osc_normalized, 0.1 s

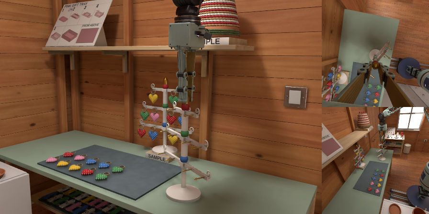R 802 -216 375, 0 0 -100, -100 -6 0, 25. Base. Camera -80 -737 510, 80 57 -17, 58 -81 1

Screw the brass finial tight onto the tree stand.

[0.000, 0.000, 0.000, 0.000, 0.000, -0.243, 0.80, 0.000, 0.000, 0.000]
